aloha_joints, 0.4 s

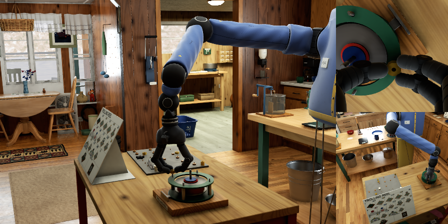R joints 100 8 -119 83 -63 15 -165, 819 71 946, -3 3 -100, 87 -49 -4, 11, tips 0 -17 158, 15 16 160, -15 16 160. Torso joints 798. Base. Camera 1013 1394 1396, -13 -98 -17, -99 14 -3
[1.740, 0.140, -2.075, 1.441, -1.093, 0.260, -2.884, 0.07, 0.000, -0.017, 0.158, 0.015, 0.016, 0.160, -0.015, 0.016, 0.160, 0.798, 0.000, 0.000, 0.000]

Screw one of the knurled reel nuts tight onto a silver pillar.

[1.735, 0.139, -2.078, 1.438, -1.089, 0.257, -2.885, 0.00, 0.000, -0.015, 0.157, 0.015, 0.014, 0.158, -0.015, 0.013, 0.159, 0.798, 0.000, 0.000, 0.000]
